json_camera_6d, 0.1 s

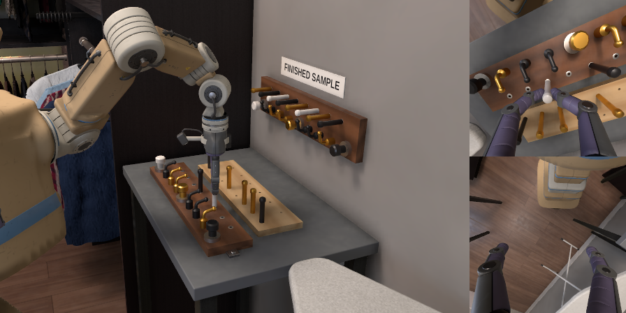R -365 106 592, -1 93 36, 59 -29 75, 126, tips 0 -74 146, 0 74 147. L -48 74 1150, -2 93 36, -7 -36 93, 6, tips 0 11 146, 0 -11 146. Base. Camera 1423, 1 -93 -36
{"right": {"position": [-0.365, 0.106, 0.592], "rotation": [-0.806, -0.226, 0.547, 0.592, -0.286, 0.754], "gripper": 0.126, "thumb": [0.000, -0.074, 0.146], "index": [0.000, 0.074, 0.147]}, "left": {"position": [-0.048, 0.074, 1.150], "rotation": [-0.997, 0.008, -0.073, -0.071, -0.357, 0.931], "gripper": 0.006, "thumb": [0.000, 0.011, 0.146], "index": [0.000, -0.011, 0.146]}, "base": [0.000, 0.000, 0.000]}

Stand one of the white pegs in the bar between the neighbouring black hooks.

{"right": {"position": [-0.365, 0.106, 0.592], "rotation": [-0.806, -0.225, 0.547, 0.591, -0.287, 0.754], "gripper": 0.126, "thumb": [0.000, -0.074, 0.146], "index": [0.000, 0.074, 0.147]}, "left": {"position": [-0.047, 0.080, 1.152], "rotation": [-0.997, 0.007, -0.073, -0.071, -0.356, 0.932], "gripper": 0.000, "thumb": [0.000, -0.009, 0.135], "index": [0.000, 0.020, 0.129]}, "base": [0.000, 0.000, 0.000]}
